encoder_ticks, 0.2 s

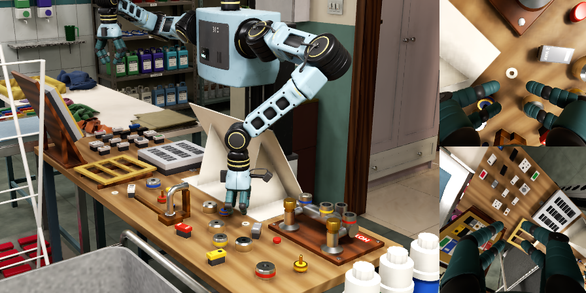R joints 142 100 -117 126 -82 114 74, 321 -400 355, 0 0 -100, -71 71 0, 27, tips 19 -22 131, 19 22 131, -19 22 131, -19 -22 131. L joints 48 94 -97 123 -119 49 91, 260 388 34, 0 0 -100, 63 77 0, 33, tips 19 25 109, 19 -25 109, -19 -24 109, -19 25 109. Torso joints 845. Base. Camera 1011 1592 684, -47 -83 -31, -87 50 -1
3665,3187,713,3476,1115,3350,2892,27,19,-22,131,19,22,131,-19,22,131,-19,-22,131,2598,3115,942,3448,689,2607,3082,33,19,25,109,19,-25,109,-19,-24,109,-19,25,109,845,0,0,2048

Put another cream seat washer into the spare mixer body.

3665,3186,712,3476,1115,3350,2892,27,19,-22,131,19,22,131,-19,22,131,-19,-22,131,2596,3115,941,3448,687,2604,3084,33,19,25,109,19,-25,109,-19,-25,110,-19,25,109,845,0,0,2048
